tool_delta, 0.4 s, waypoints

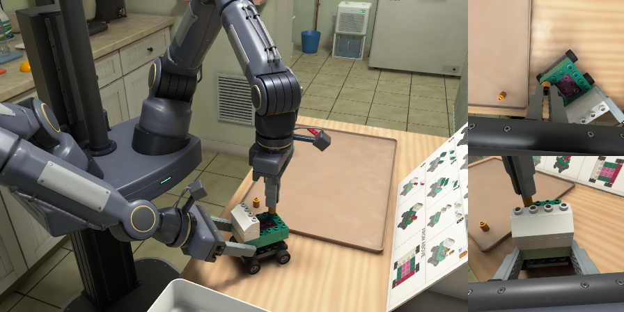R 6 552 619, 80 49 34, 39 0 -92, 63. L 70 497 673, 0 100 0, -37 0 -93, 7. Base. Camera 609, -1 51 86, 100 1 0

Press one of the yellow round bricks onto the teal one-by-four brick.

R498500501500499500490 L500500509500500500493 B500500500
